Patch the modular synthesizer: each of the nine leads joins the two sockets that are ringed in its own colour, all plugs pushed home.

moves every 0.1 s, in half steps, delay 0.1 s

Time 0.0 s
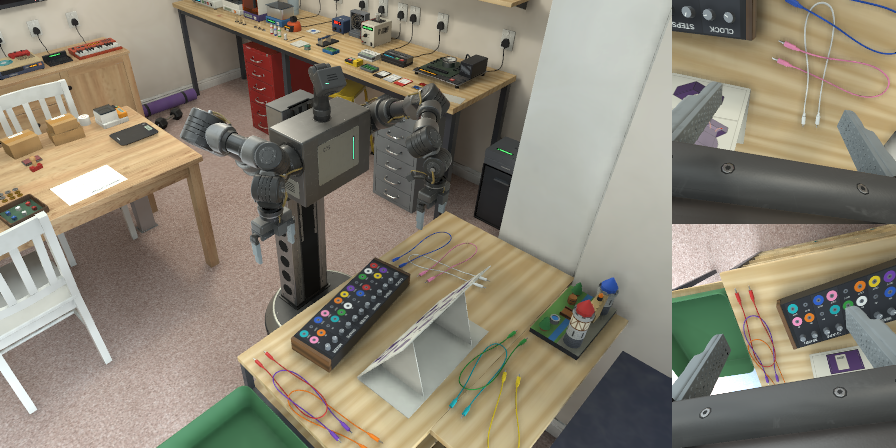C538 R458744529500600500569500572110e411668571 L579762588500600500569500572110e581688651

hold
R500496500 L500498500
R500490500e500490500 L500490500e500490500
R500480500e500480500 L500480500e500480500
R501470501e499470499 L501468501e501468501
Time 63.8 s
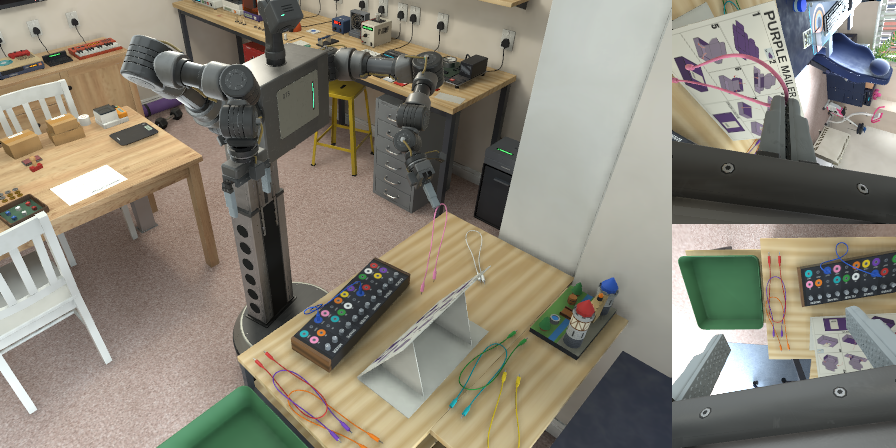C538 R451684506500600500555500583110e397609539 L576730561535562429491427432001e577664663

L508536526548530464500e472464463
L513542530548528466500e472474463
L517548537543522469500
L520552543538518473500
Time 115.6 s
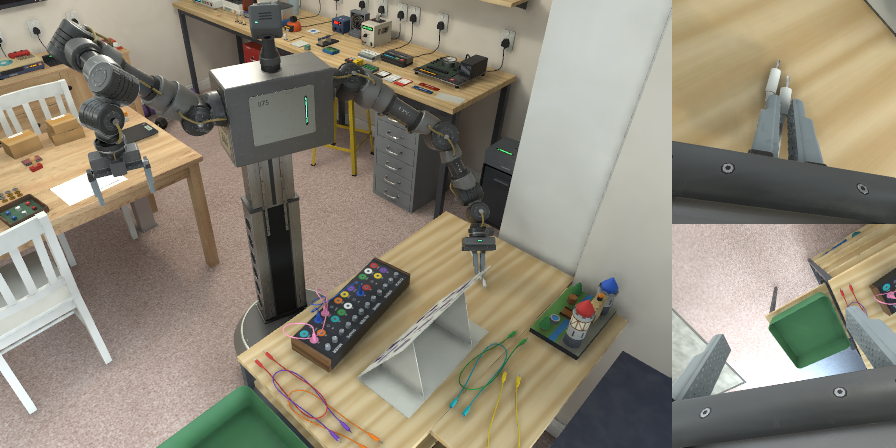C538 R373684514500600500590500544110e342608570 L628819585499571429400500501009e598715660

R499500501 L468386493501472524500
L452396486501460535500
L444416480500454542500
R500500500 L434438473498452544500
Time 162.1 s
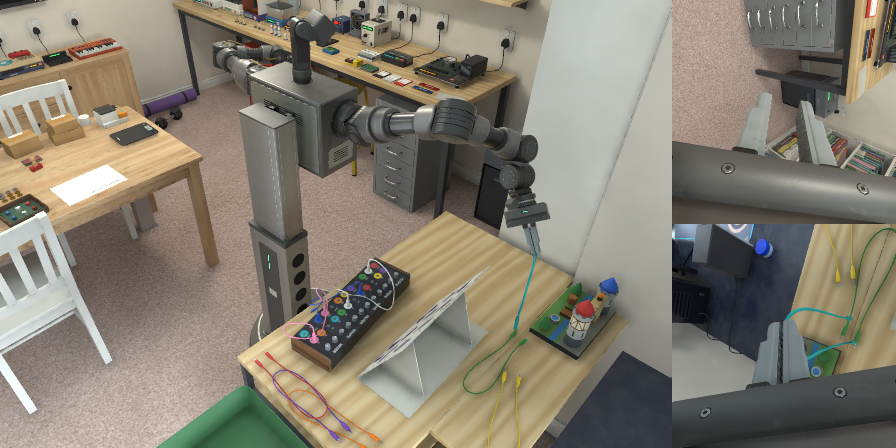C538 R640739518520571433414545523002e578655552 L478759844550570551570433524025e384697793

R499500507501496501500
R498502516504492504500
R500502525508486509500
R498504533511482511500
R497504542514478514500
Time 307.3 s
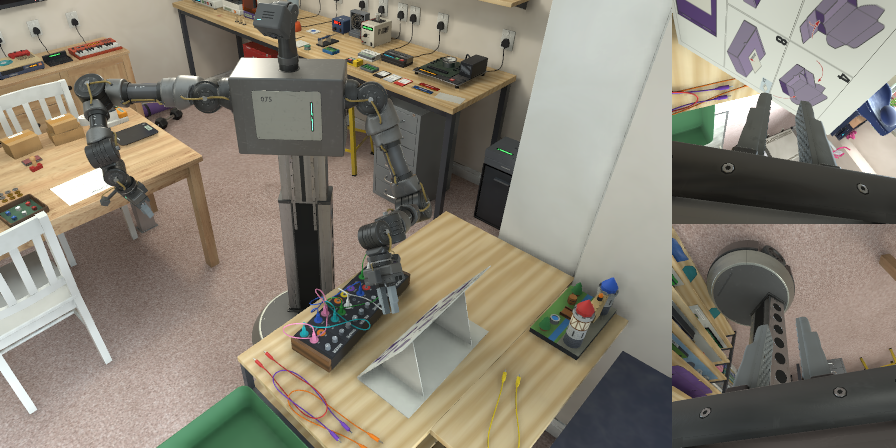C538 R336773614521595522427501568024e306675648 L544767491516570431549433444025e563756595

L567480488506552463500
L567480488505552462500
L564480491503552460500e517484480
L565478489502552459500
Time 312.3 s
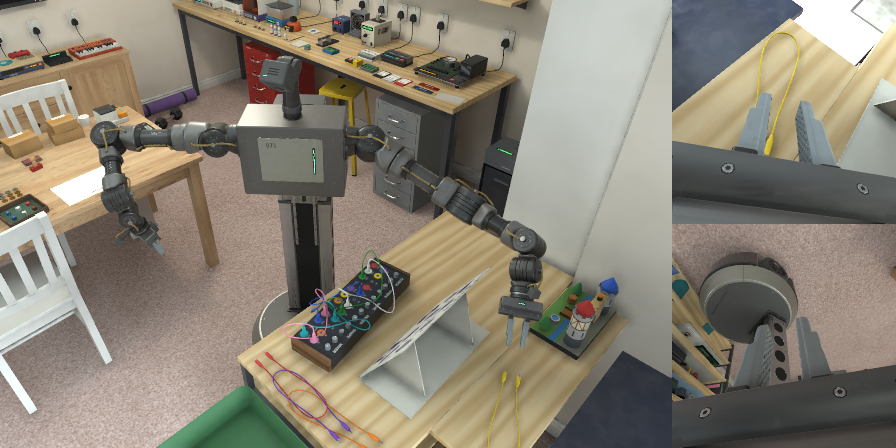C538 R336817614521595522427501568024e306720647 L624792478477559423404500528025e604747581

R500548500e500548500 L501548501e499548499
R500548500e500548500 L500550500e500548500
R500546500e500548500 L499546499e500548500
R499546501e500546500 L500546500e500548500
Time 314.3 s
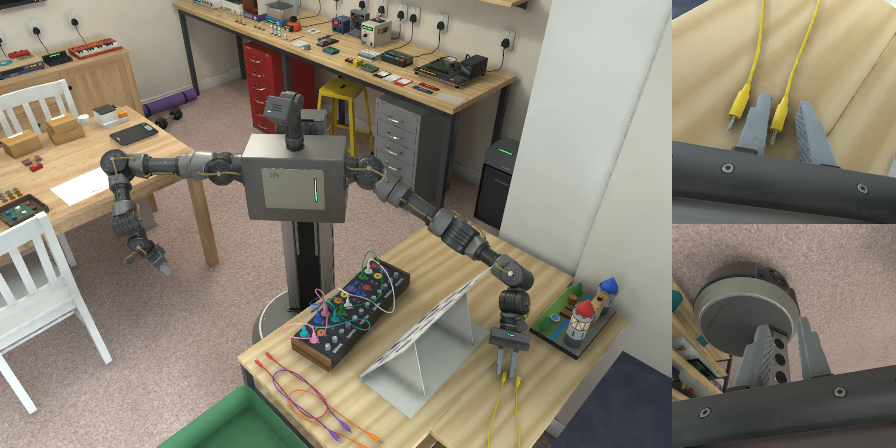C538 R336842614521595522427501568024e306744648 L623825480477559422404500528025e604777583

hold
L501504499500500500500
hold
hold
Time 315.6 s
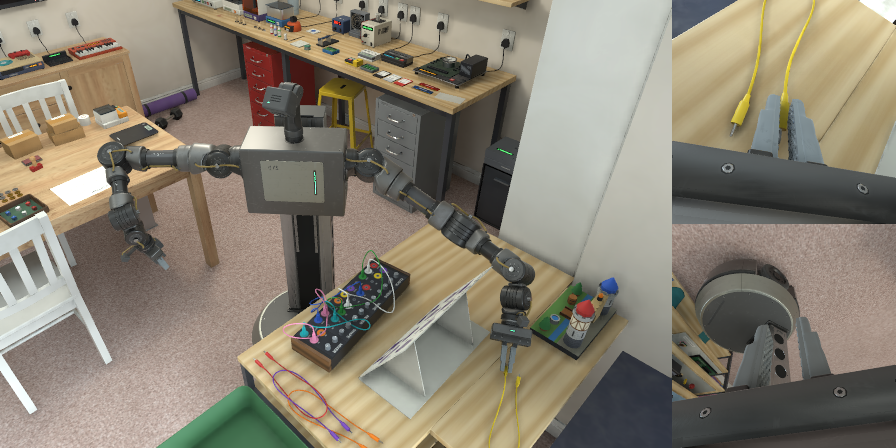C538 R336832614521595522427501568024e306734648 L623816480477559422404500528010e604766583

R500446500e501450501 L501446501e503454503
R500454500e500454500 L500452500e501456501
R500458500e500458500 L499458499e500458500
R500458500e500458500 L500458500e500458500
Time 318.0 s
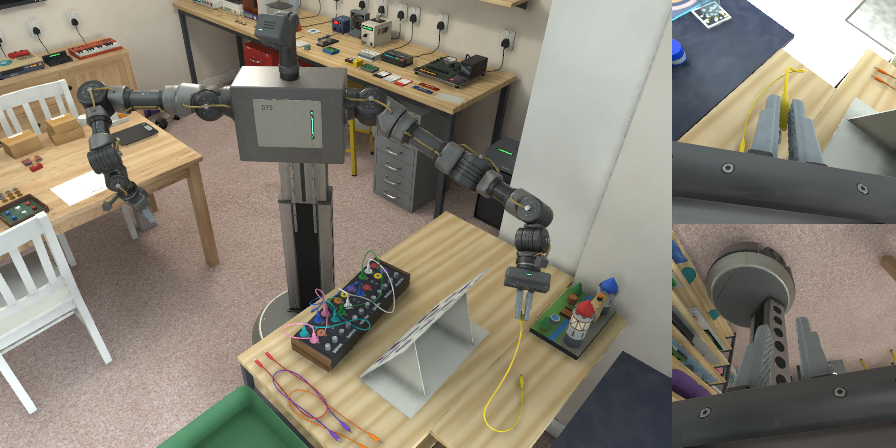C538 R336776614521595522427501568024e306678648 L624760480477559422404500528010e604711583

R500474500e500472497 L499474501e496464496
R500484500e497480500 L500484500
L500494500
hold
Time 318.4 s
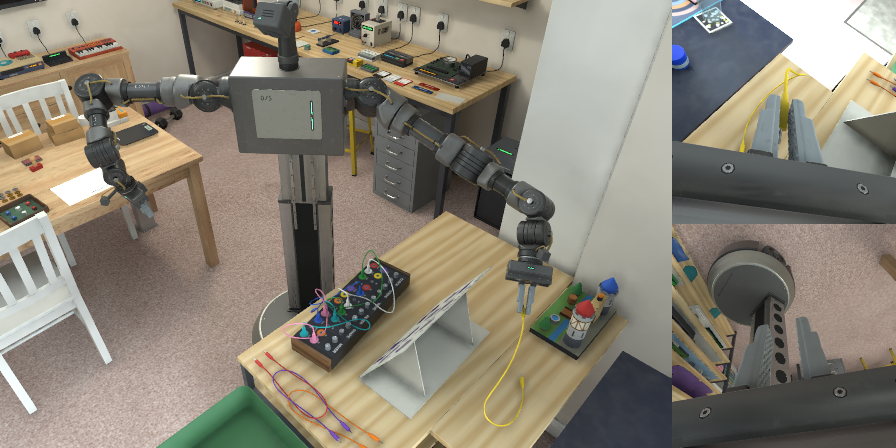C538 R336772614521595522427501568024e306674648 L623757480477559422404500528010e603706583

hold
hold
hold
hold
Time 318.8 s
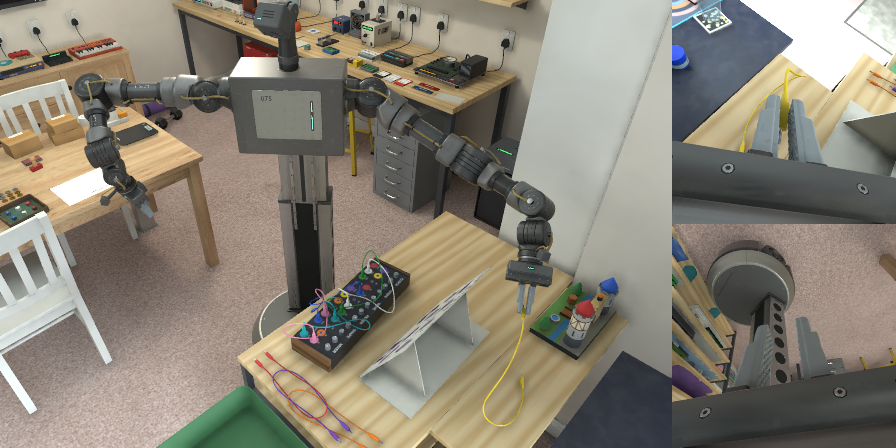C538 R336772614521595522427501568024e306674648 L623757480477559422404500528010e604706583

hold
hold
L501486504
L501470510500500494500
L507452521502502484500
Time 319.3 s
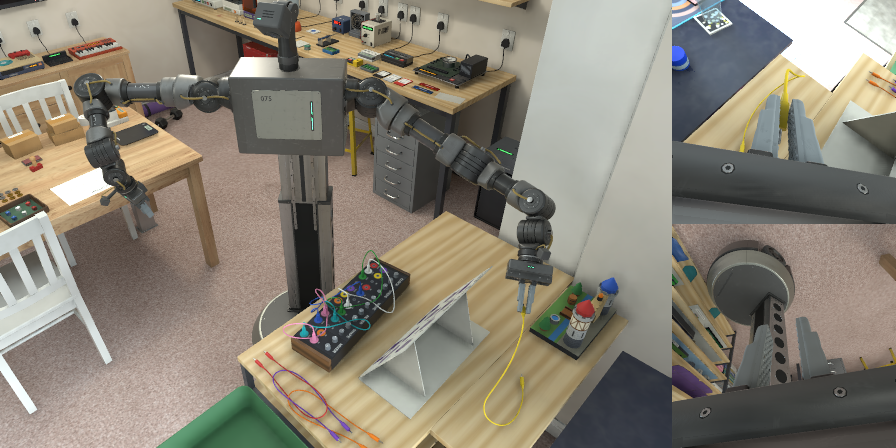C538 R336772614521595522427501568024e306674648 L624753481479560423404503528010e605707585

L510438533503502475500
L514420545506502460500
L515410558506502449500
L515402567506502443500
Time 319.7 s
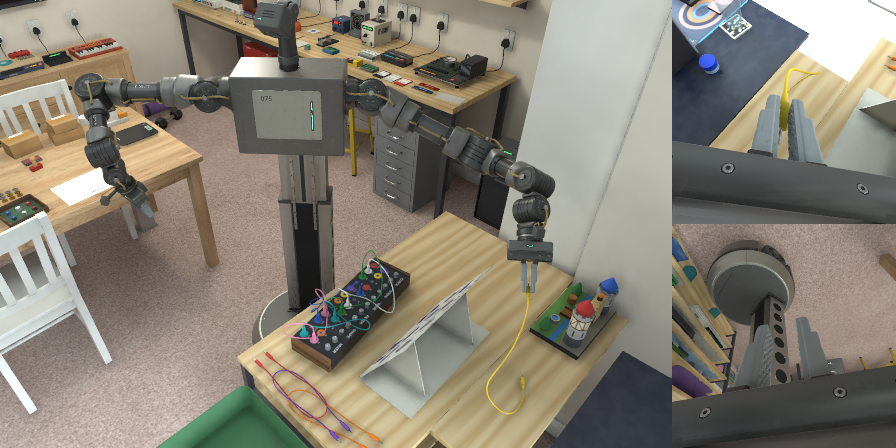C538 R336772614521595522427501568024e306674648 L627736491498566425410531530010e614703600

L516400571507502442500
L519400574509502443500
L521400575509504443500e531410560
L521404575509504446500e525392560
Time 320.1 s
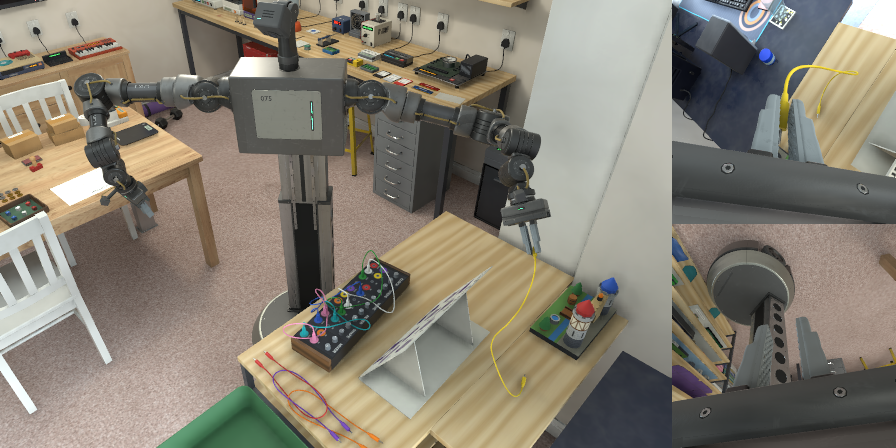C538 R336772614521595522427501568024e306674648 L631718505521566428427559533010e622686614

L519410574506502452500e517362562
L515424564504502465500e502360557
R499500501 L511440554504500479500
L505460537503500489500
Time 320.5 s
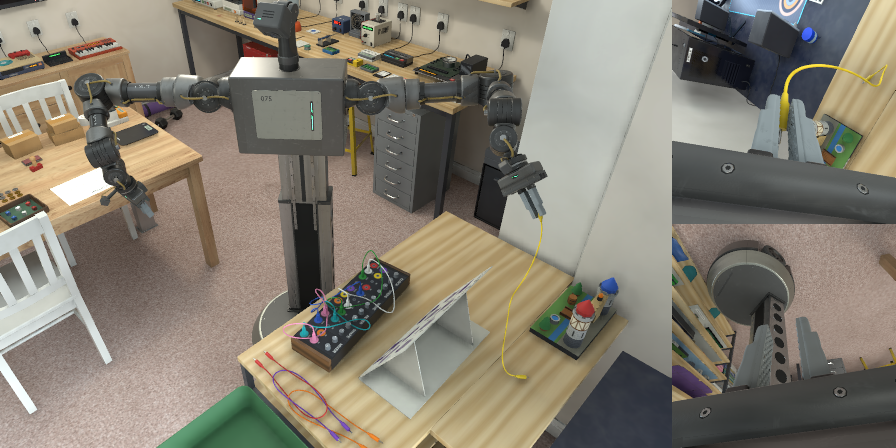C538 R336772614521595522427501568024e306674648 L634702518538561431446576537010e623660626

L506474520
L506490509
hold
hold
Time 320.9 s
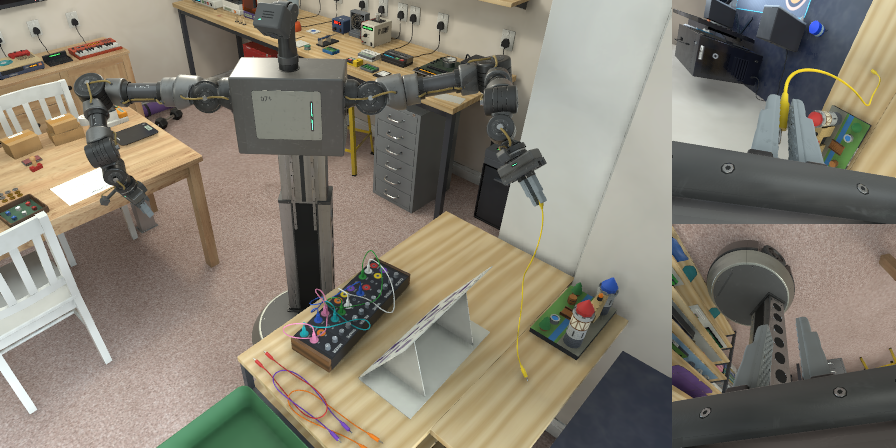C538 R336772614521595522427501568024e306674648 L634699521539561431447576537010e623655629

hold
hold
hold
hold
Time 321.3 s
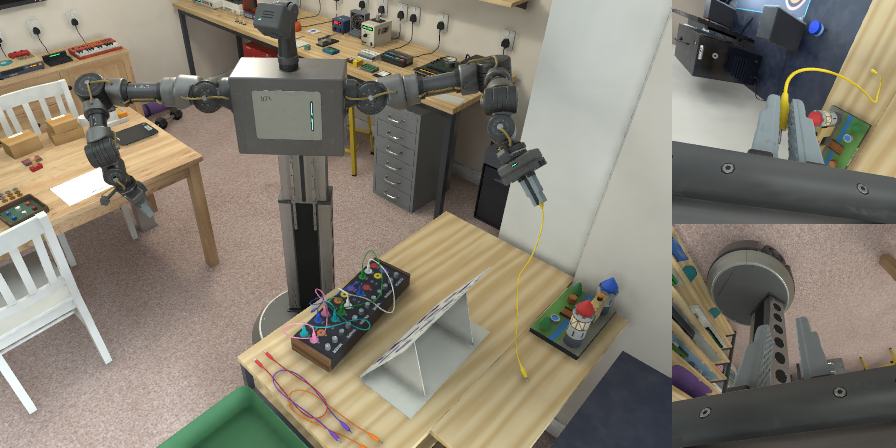C538 R336772614521595522427501568024e306674648 L634698521540561431447576537010e623655629

hold
hold
hold
hold
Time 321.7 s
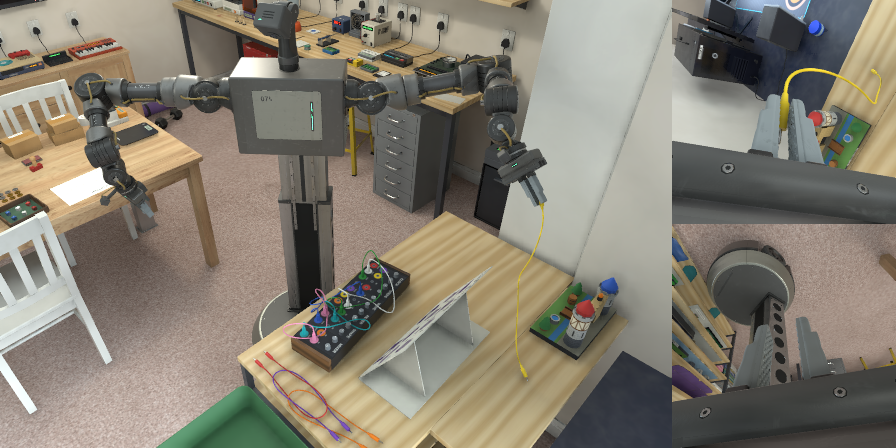C538 R336772614521595522427501568024e306674648 L634699521540561431447576537010e623655629

B499500500
B493500500
B482500500
B469500500
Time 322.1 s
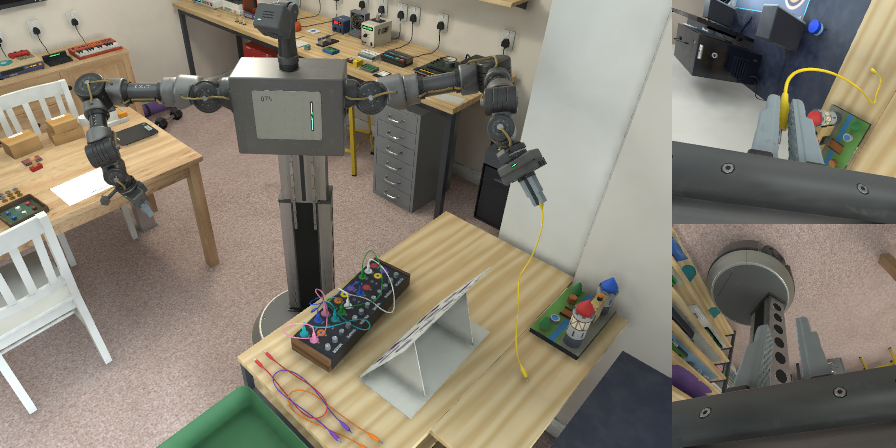C538 R336772616521595523427500568024e306674651 L634699523540561431447576537010e623655632

B458500499
B449500499
B442500500
B438500500
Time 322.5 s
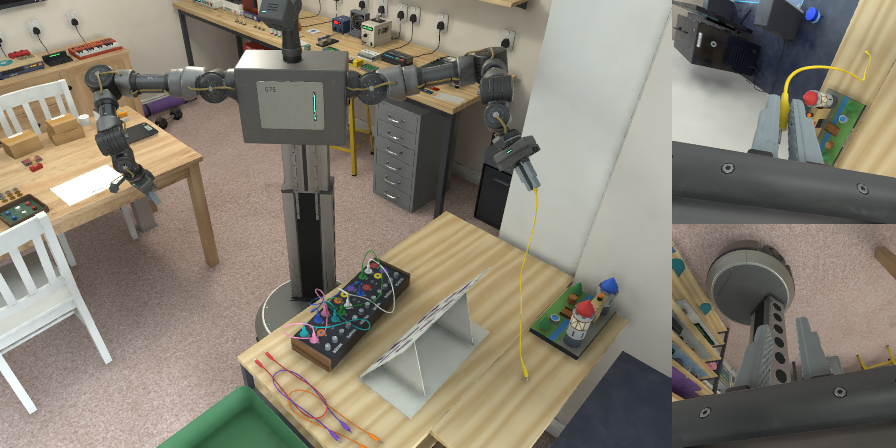C538 R338772643521595522427501568024e308674673 L637698549539561431447576537010e625655653

B437500500
B439500500
B443500500
B450500499
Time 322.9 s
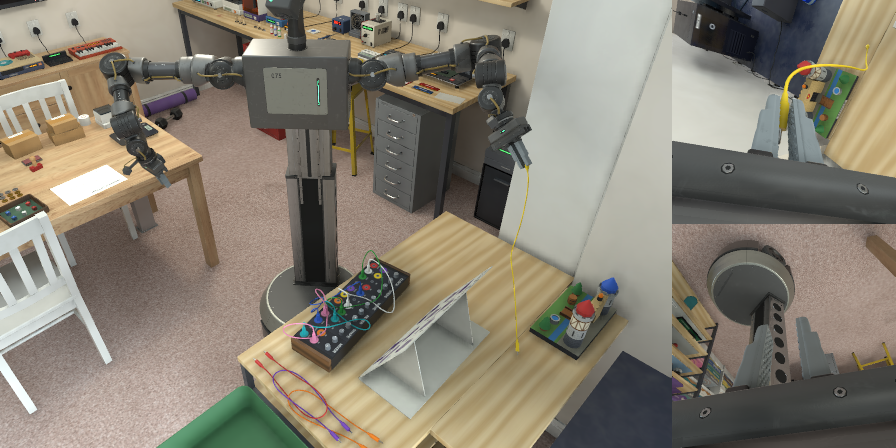C538 R340772666521595522427501568024e310674699 L639698573539560431447577537010e627655680

B460500499
B471500500
B484500500
hold
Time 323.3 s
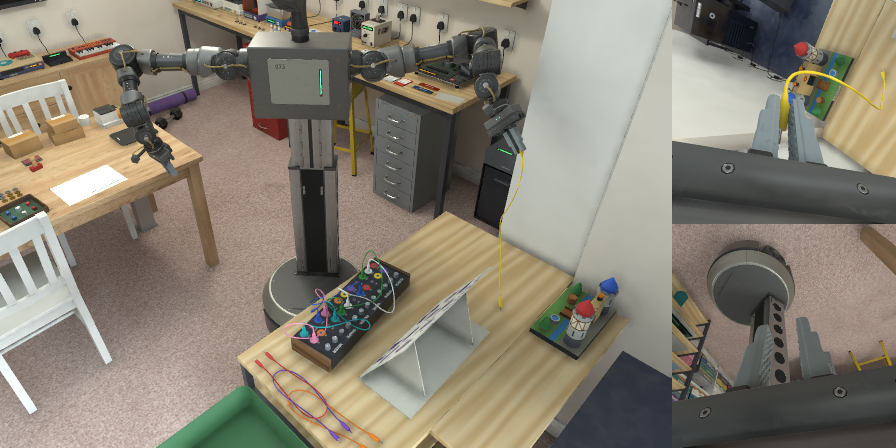C538 R341772680521595522427501568024e311674713 L639698587539560431447577537010e628655693

hold
hold
hold
hold
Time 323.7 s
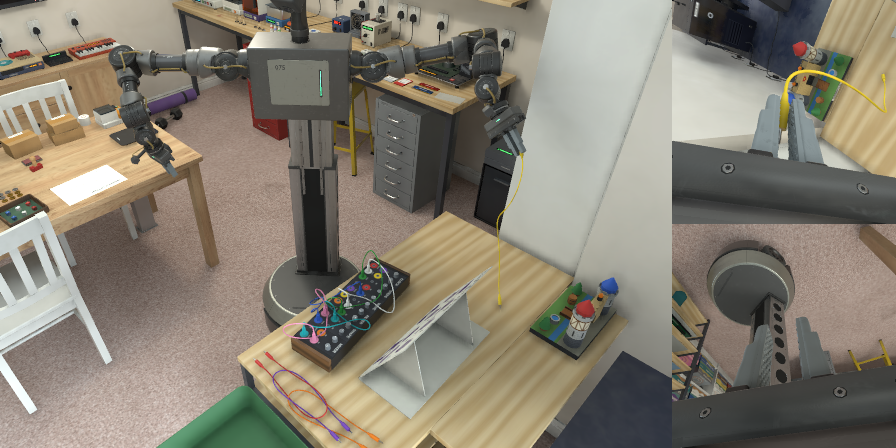C538 R341772679522595522427501568024e311674713 L639699584539561431447576537010e628655693

hold
hold
hold
hold
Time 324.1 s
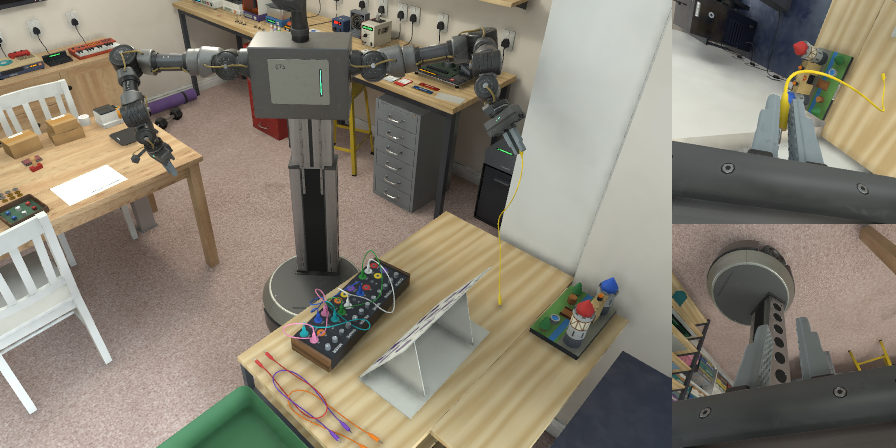C538 R341772679521595522427501568024e311674713 L639699585539561431447576537010e628655693

hold
hold
L496498504499498504500
L491496503499496510500
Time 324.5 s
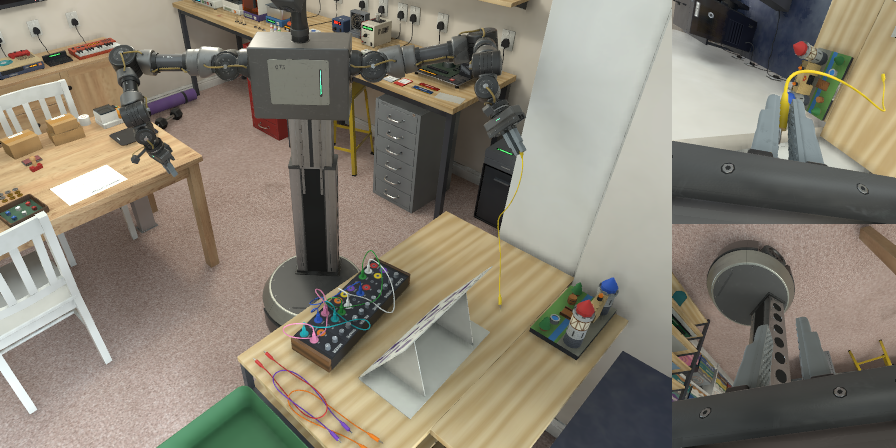C538 R341772679521595522427501568024e311674713 L639698586539561431445576536010e628655693

L484496501496494516500
L480496503496490521500
L476492504493488527500
L472490505491488531500
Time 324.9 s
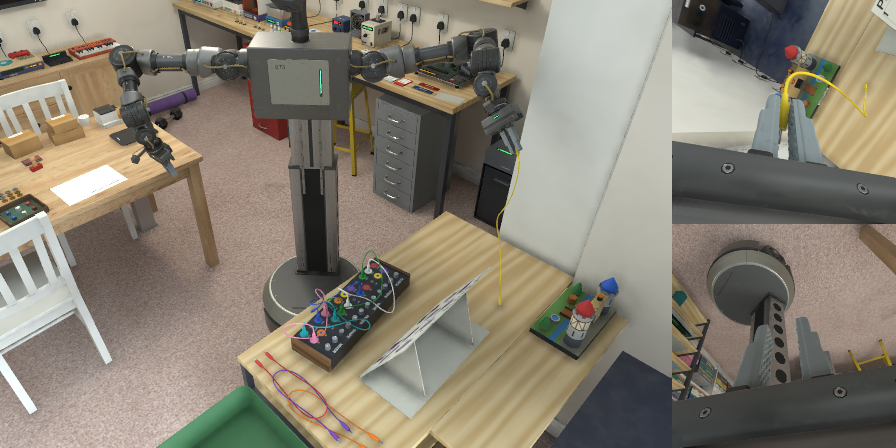C538 R341772679521595522427501568024e311674713 L635697586533564431431567528010e628656693

L470490507491486534500
L467488507491486534500
L469490505491486534500
L469490505490486535500
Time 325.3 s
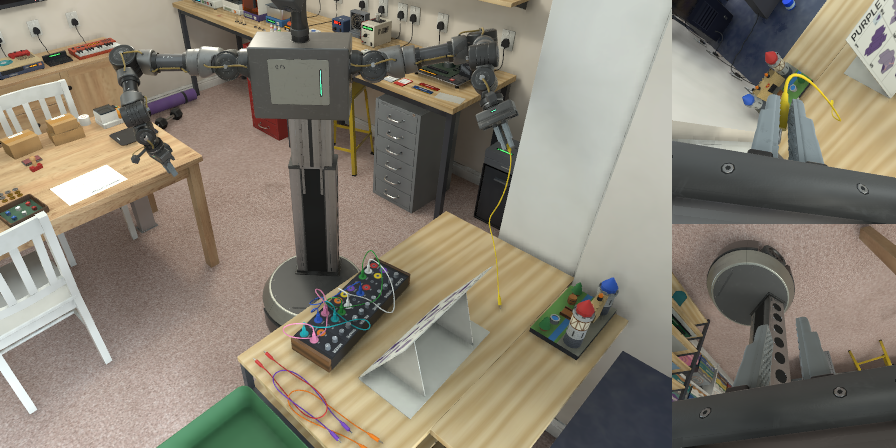C538 R341772679521595522427501568024e311674713 L629695587526566430416551518010e628656694

L469490505491486534500
L469488505491486534500
L469488505491486534500
L469488505491486534500
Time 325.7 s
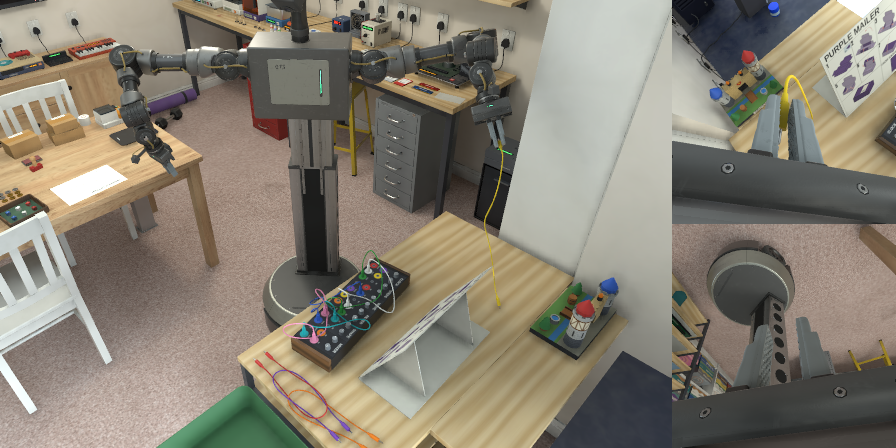C538 R341772679521595522427501568024e311674713 L621693588515567427404527504010e629656696

L469488505493486535500
L469488505493486535500
L469488505491486534500
L469486505490486532500
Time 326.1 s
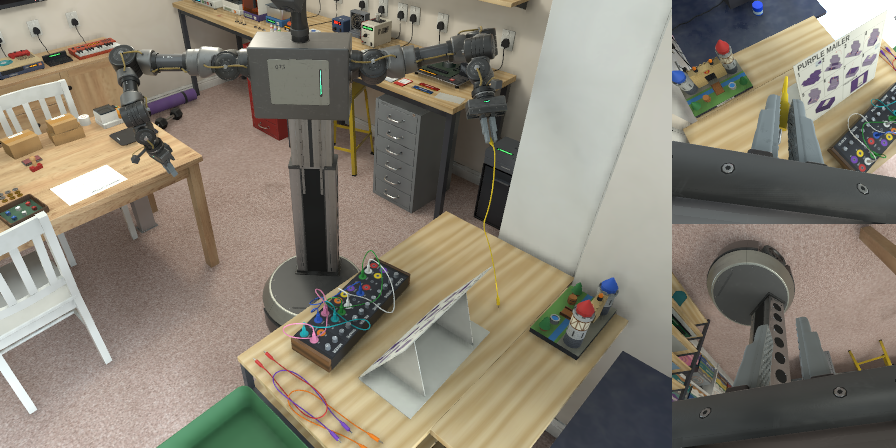C538 R341772679521595522427501568024e311674713 L616691589508565425400505494010e629657699

L470486504490486535500
L472488505490486535500
L475492505491486534500
L477496508491486534500
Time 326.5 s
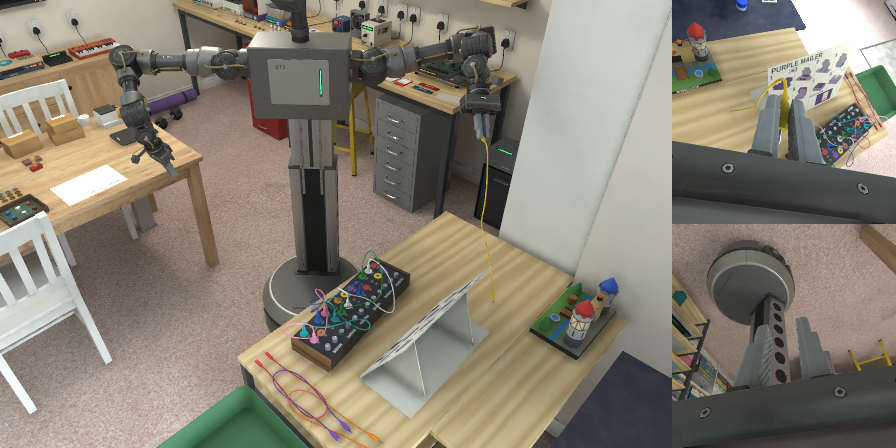C538 R341772679521595522427501568024e311674713 L610688590500561420404479484010e628657703

L483502511491484534500
L490516518491482531500
L513546533494480525500
L534574543496480521500
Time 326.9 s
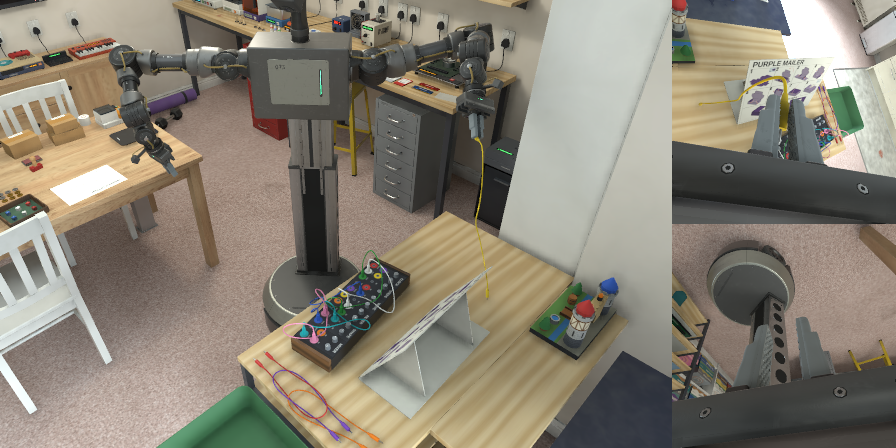C538 R341772679522595522427501568024e311674713 L608693594498556417413457474010e628656712

L545586548496480518500
L549590550496480518500
L549592550497478517500
L549594550498478518500
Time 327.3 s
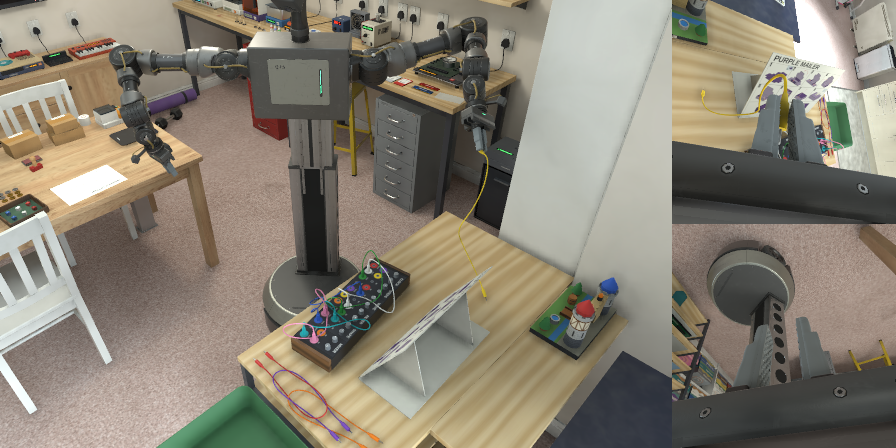C538 R341772679522595522427501568024e311674713 L618711604503553415425445463010e625657723

L543594550498478518500
L536590551498478518500e497528525
L525582548500474520500
L518574544506472523500
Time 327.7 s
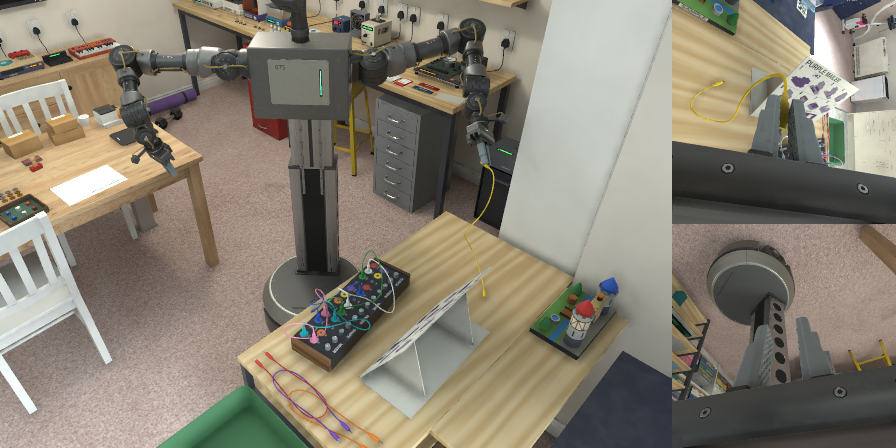C538 R341772679522595522427501568024e311674713 L626729615510553416440435453010e625662728

L510570544508472523500
L505570545508470523500
L501568544507470524500
L501568544507472524500
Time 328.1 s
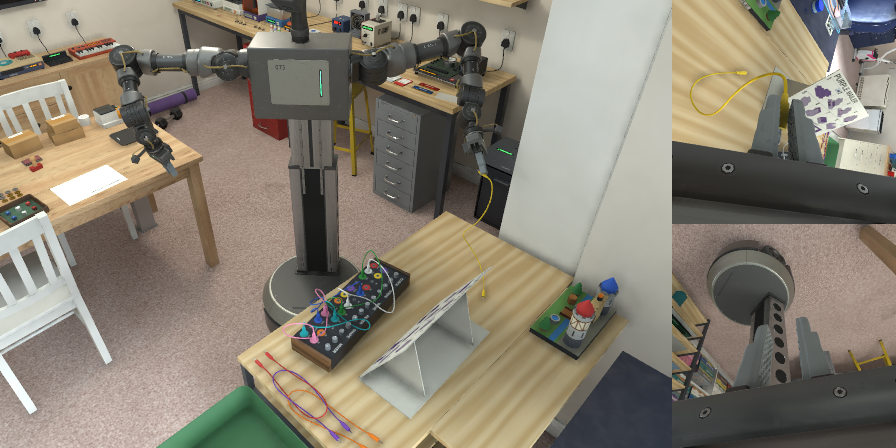C538 R341772679522595522427501568024e311674713 L627746625518560422467429437010e625664728

L498568541507472524500
L496568535508470523500e507522484
L489566525511470523500
L481564518511472523500
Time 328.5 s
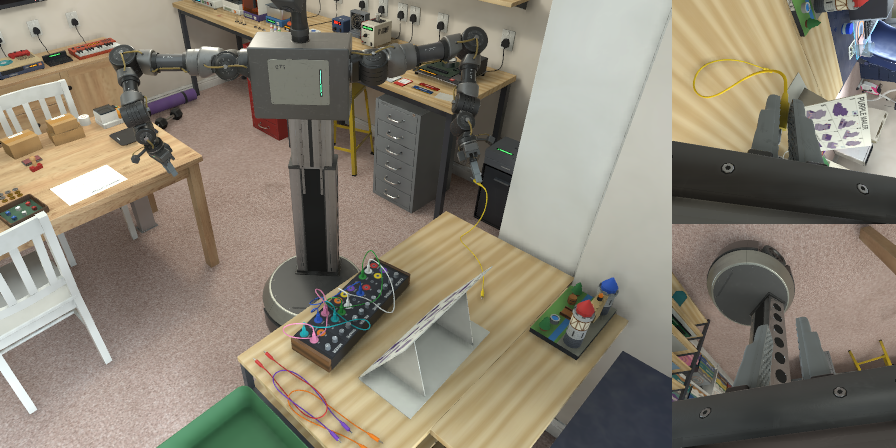C538 R341772679521595522427501568024e311674713 L626760632523568431494430429010e627668725

L477564511514472520500
L473562504515470518500
L467560498518470519500
L463558494518472519500
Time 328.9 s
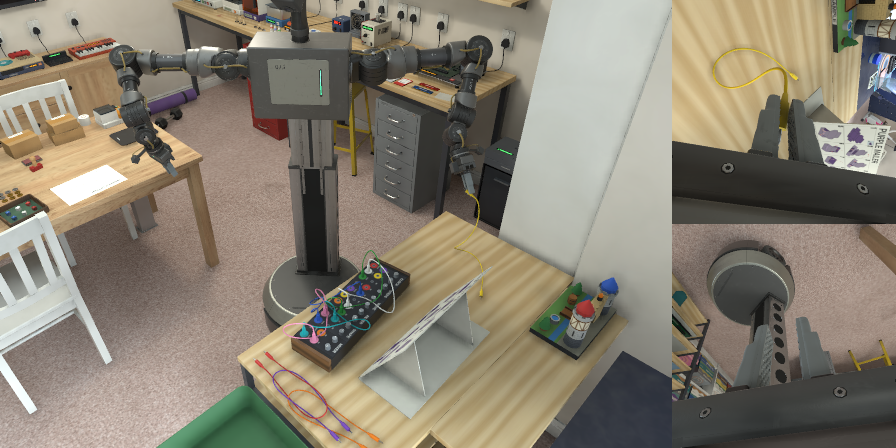C538 R341772679521595522427501568024e311674713 L621771633526577442516438423010e630672712

L462558490518472519500
L460558491518470519500
L460558488518470519500
L462556487517470517500
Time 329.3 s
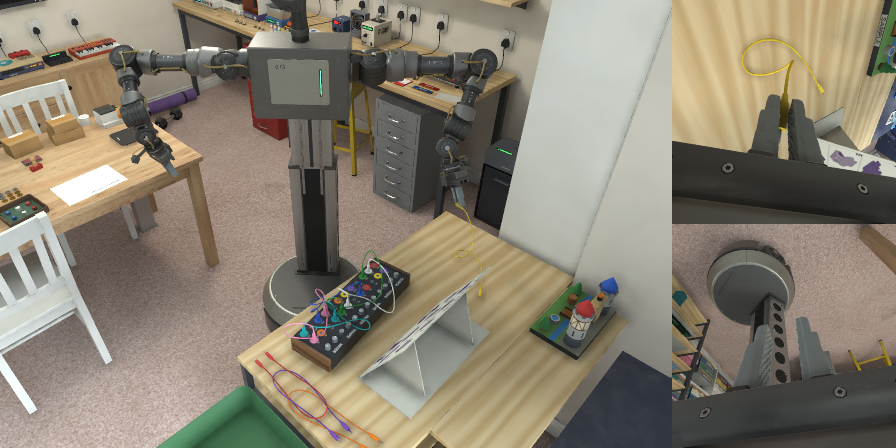C538 R341772679521595522427501568024e311674713 L612783631525587458539451422010e630678694

L462554484517470517500
L465550481517472517500
L470544481517476514500
L473540481517478511500
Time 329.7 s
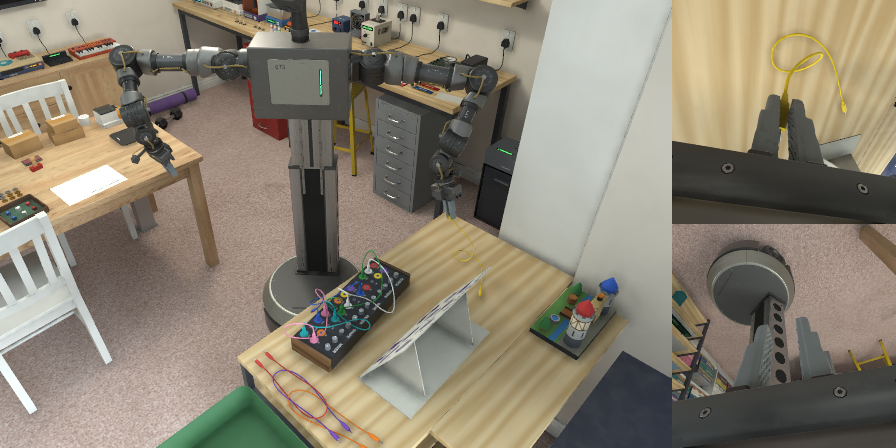C538 R341772679521595522427501568024e311674713 L605794627521594473559466427010e627686676

L478538480520482509500
L479536479521484507500e469522423
L480534474520486506500e464522423
L480532472520486506500e464520429
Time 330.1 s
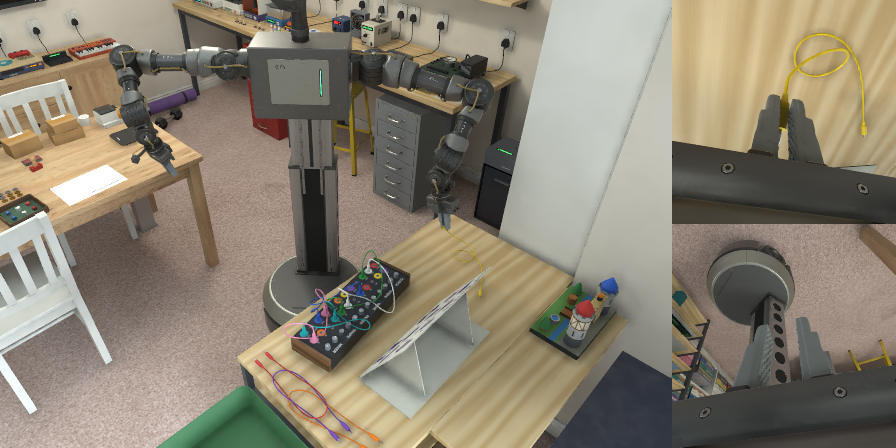C538 R341772679521595522427501568024e311674713 L601802622518598489569479431010e621691660

L480534472520486506500
L483528472517486506500
L489518480513490504500
L496506493
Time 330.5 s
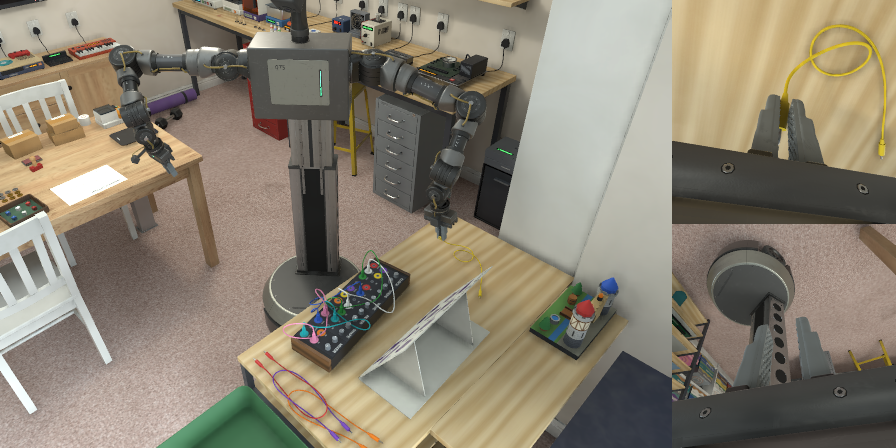C538 R341772679521595522427501568024e311674713 L597808617515599503576491436010e614695649

L500500500500500500500
hold
hold
L494514489508494503500
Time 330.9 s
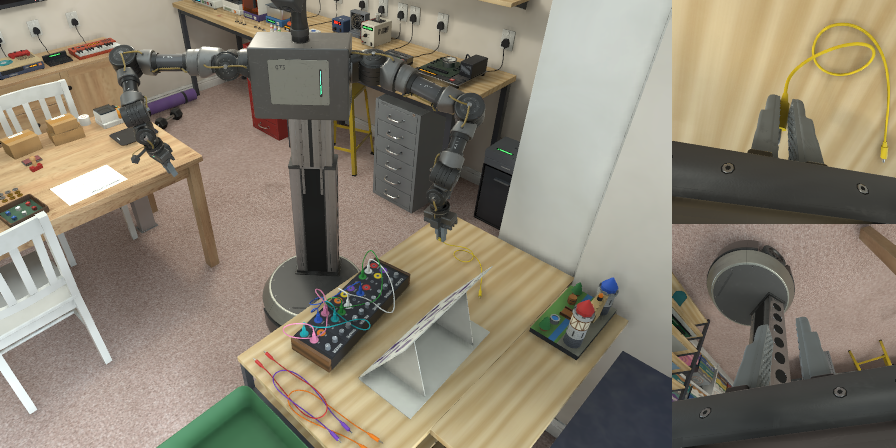C538 R341772679521595522427501568024e311674713 L597808617514599503576491436010e614695648

L486526474516488504500
L480532466520486506500
L479532467520486506500
L480532469520486506500
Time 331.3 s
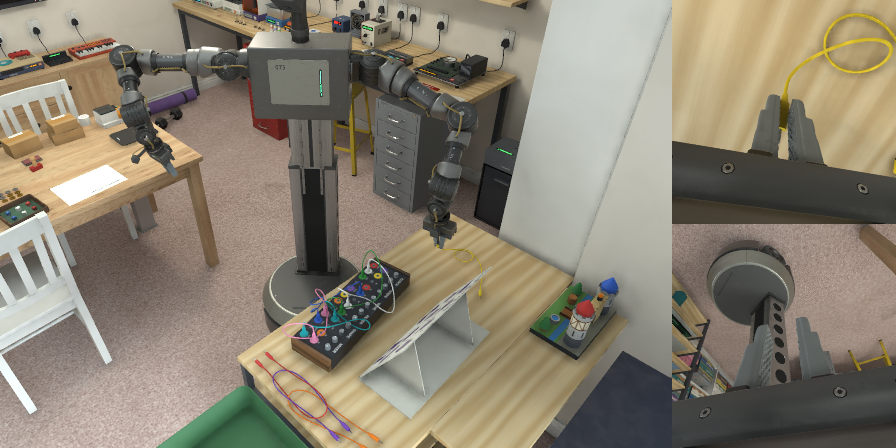C538 R341772679521595522427501568024e311674713 L594814611509598517582502443010e604702638

L482530470520486506500
L483528472520486506500
L485526473517486506500
L487520476511490503500
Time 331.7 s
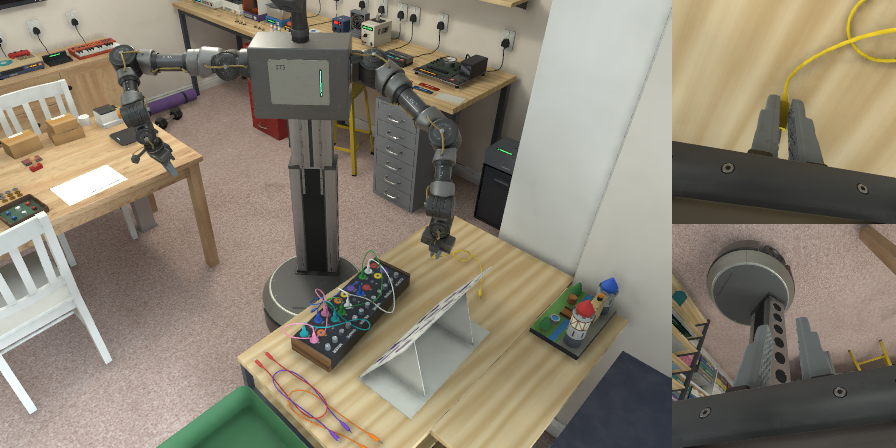C538 R341772679521595522427501568024e311674713 L590820605502595531587514453010e587711627

L492514483508492500515
hold
hold
L501500501500500500500
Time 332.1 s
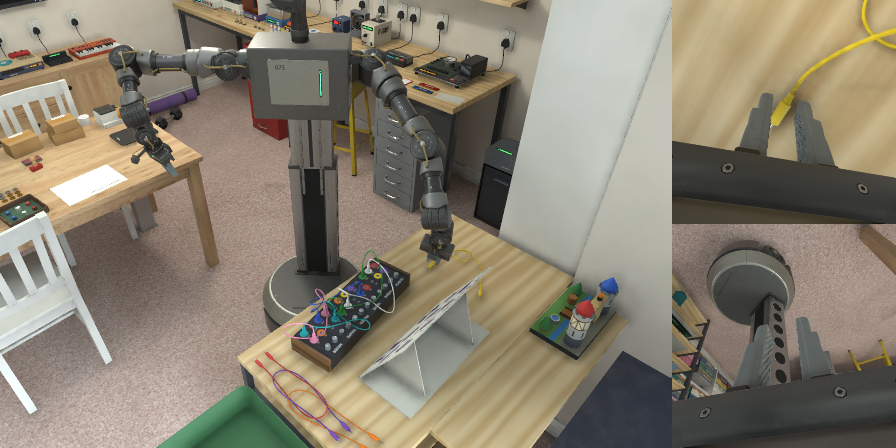C538 R341772679522595522427501568024e311674713 L589822603501594535589516457025e578716624

hold
hold
hold
hold
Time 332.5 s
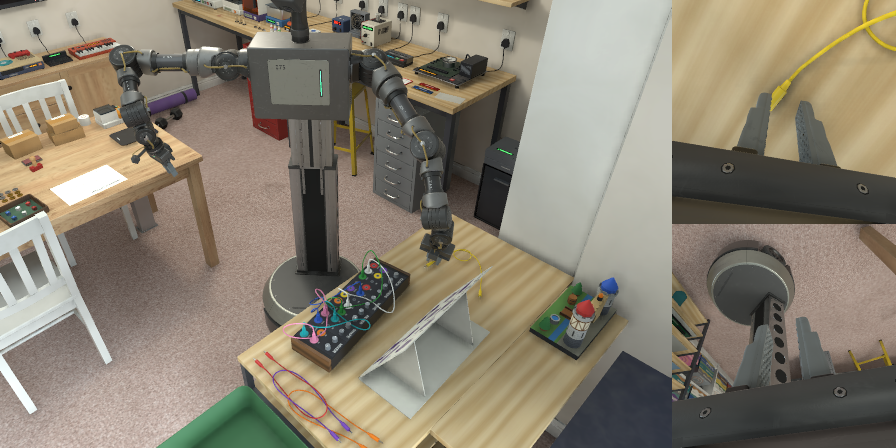C538 R341772679521595522427501568024e311674713 L589822603500594535589516457025e577716624

hold
L503484500500500500505
L506468497500502500500
L514450492497506503500
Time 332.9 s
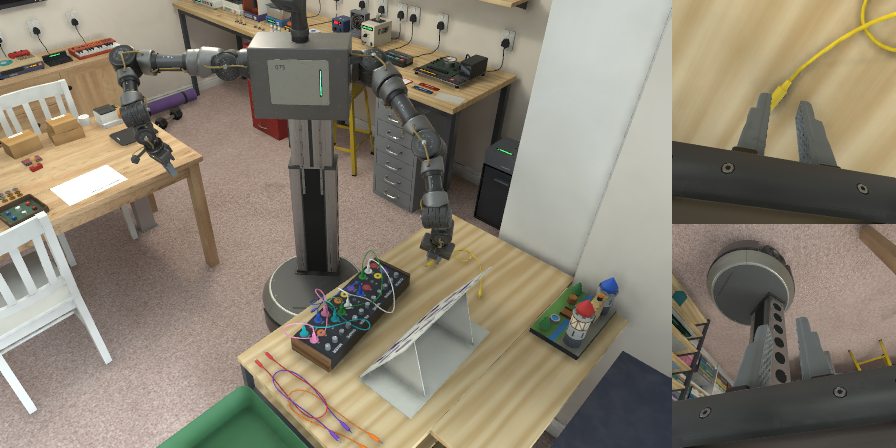C538 R341772679522595522427501568024e311674713 L590817602501594535588516455030e580713624

L521440485493512504500
L527450479487530507500
L526466478479546510500
L524480479476556510500
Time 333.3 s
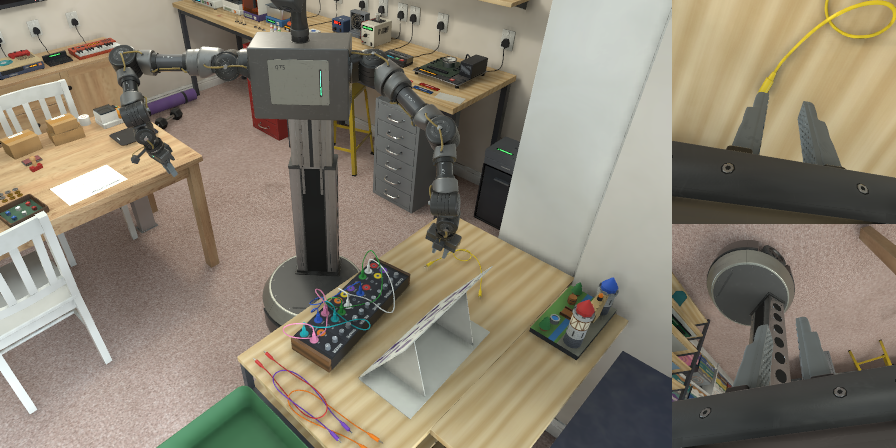C538 R341772679522595522427501568024e311674713 L594809598502597526577515438030e592702627

L526484478474560508500e555458533
L527490476475560505500e544464527
L527492476475560503500
L527492476476560498500
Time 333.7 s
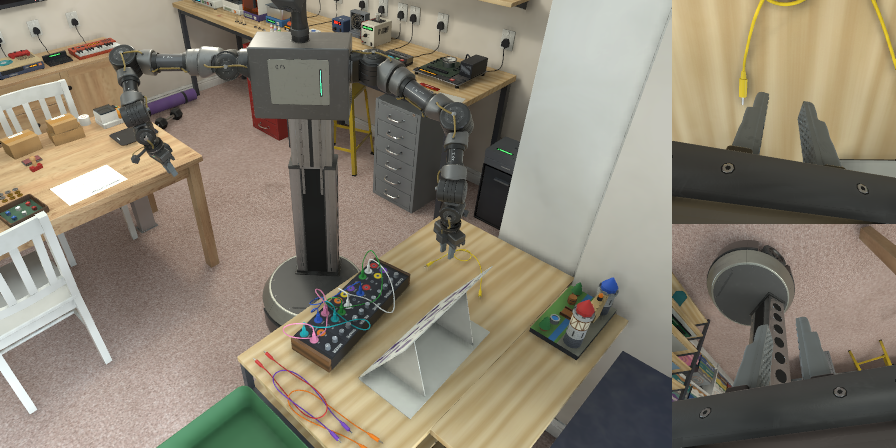C538 R341772679522595522427501568024e311674713 L600806594505600506542503410030e602695634

L527494476476560496500
L527496476476558493500
L528496475476560490500
L527496473476560487500e529502536
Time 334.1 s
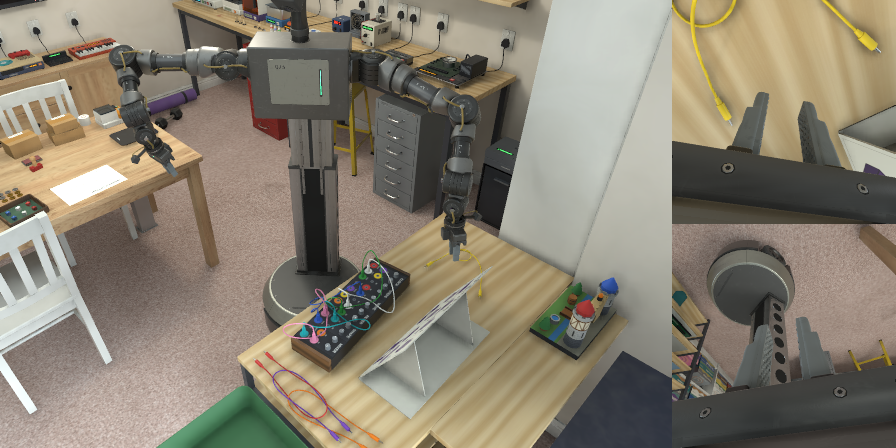C538 R341772679522595522427501568024e311674713 L606805588509598483494484401030e608692640

L528498475479560484500e525502534
L527498476479558481500e522506531
L528498475479558479500e520508531
L527500476479556476500
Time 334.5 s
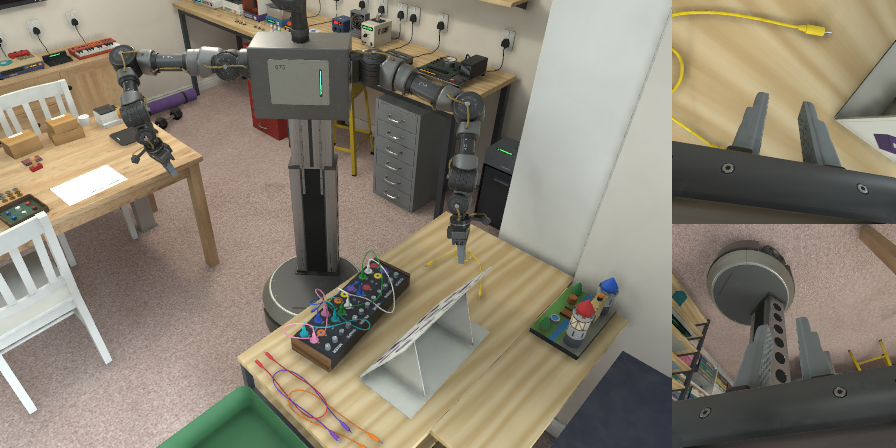C538 R341772679522595522427501568024e311674713 L611805583511594467457475413030e613693647

L527502476479556473500
L527504476479554470500e511516523
L527502476479552467500
L526504478479552464500
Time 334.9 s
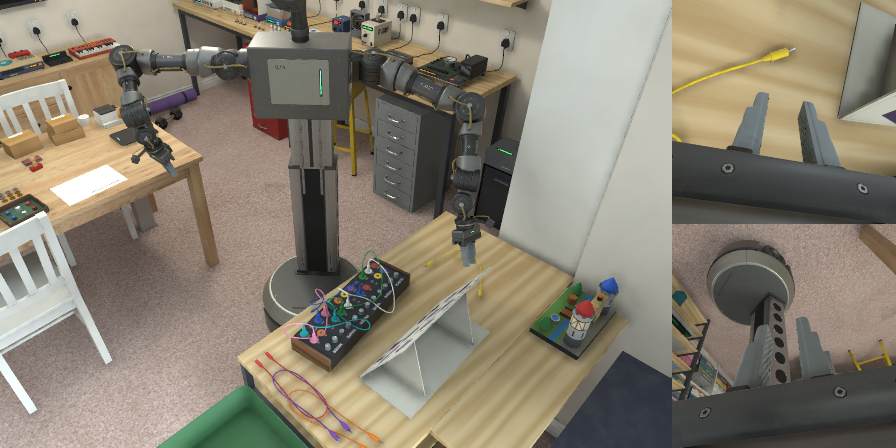C538 R341772679522595522427501568024e311674713 L617805578514585449422477441030e615696651

L526506478480550463500e500528514
L524512479482544465500
L526516480485536467500
L523528480489526474500
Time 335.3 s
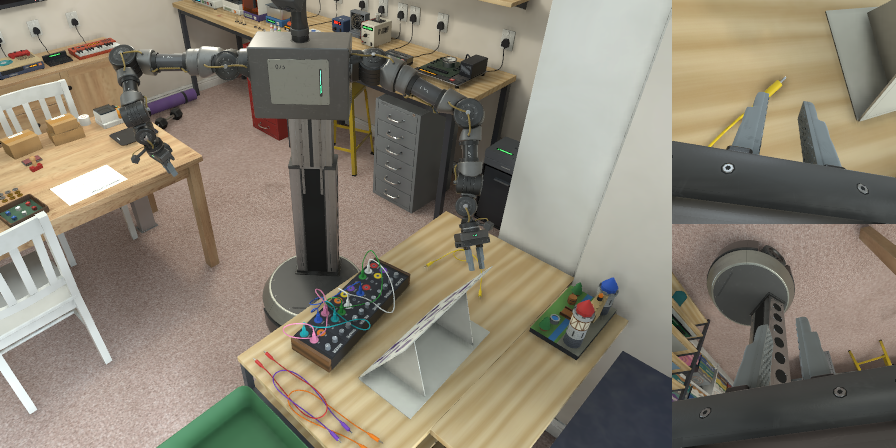C538 R341772679521595522427501568024e311674713 L623808573516573433404496474030e614702652

L523538483493514484500e476554496
L514540489497506494500
L509534497
L501518499
